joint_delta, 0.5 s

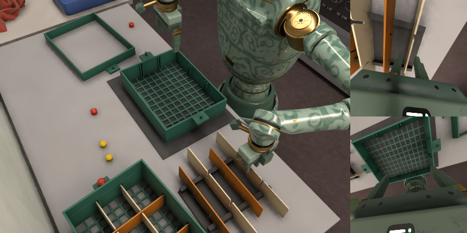R joints 127 14 -96 98 -99 106 -131, 439 -8 245, 0 0 -100, 0 -100 0, 110. L joints 70 89 -65 114 118 -101 -30, 397 462 77, 0 0 -100, -100 -9 0, 30. Torso joints 248. Base. Camera 833 782 935, -29 -55 -79, -88 47 0

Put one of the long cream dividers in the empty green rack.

L478495485495462546481500 B500500500
